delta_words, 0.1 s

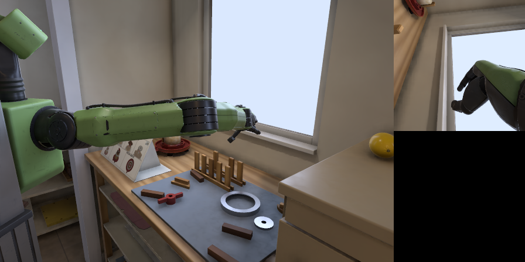R 243 298 1029, 69 57 45, -30 -33 89, 13, tips 15 27 124, 15 67 125, 6 44 74, -10 41 66. Camera 529, 0 28 96, 100 0 0

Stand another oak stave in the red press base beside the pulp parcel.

R left 34 down 3 away 12 tipaway 6 cw 7 tipright 1 close 1t500500500i500499500m500500500r500500500
